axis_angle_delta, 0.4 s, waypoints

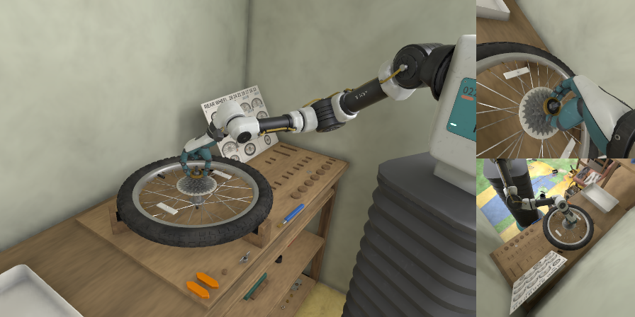R 440 -557 946, 0 1 -100, 85 -53 0, 37, tips 14 19 124, 24 71 125, 6 72 125, -10 42 56, -22 42 51. Base. Camera 732 352 1477, -39 -80 -45, -91 42 4

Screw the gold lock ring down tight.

position: 0.1 0.1 0.0; rotation: 0.00 0.01 -1.00 47.4; gripper: 2.2; thumb: 0.4 2.1 -0.5; index: -0.1 -1.0 -0.2; middle: 0.0 -1.2 -0.4; ring: 0.0 0.0 0.0; little: 0.0 0.0 0.0
base: 0.0 0.0 0.0
